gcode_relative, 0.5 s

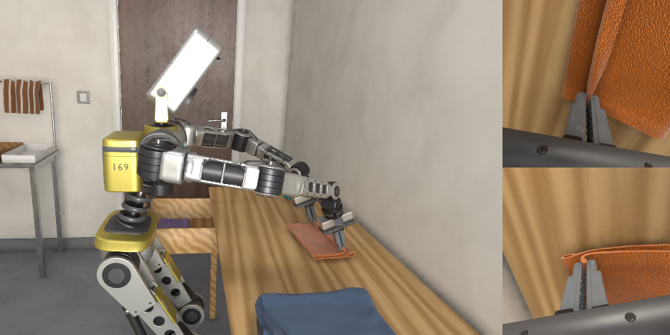R 642 -79 814, 34 4 -94, -93 -12 -34, 4. L 610 166 813, 34 4 -94, -93 -12 -34, 4. Base. Camera 171 -1209 1363, 13 96 -24, 99 -12 5

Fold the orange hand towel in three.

T1 G91 G1 X1.8 Y0.1 Z-4.2 A0.0 B0.0 C0.0 S0.0
T2 G91 G1 X1.9 Y0.3 Z-4.3 A0.0 B0.0 C0.0 S0.0
